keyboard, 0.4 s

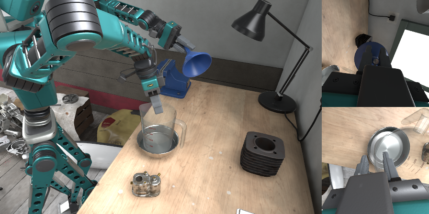R 0 460 642, 28 96 -9, 10 -12 -99, 34. L 119 324 835, 80 39 -45, 34 -92 -20, 18. Camera 600, 1 58 81, 100 -2 0

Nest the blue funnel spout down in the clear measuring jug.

R> d2 r45 w2 i1 l1 x3 L> x7
